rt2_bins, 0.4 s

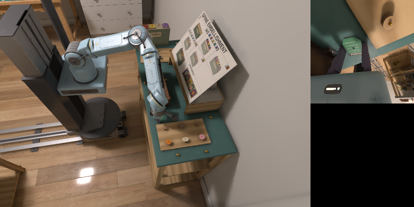R 506 -381 813, 7 -2 -100, -28 -96 0, 41. Base. Camera 413 -837 1670, 8 55 -83, 99 -9 4

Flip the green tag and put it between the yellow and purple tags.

0 128 128 132 128 128 128 133 128 128 128
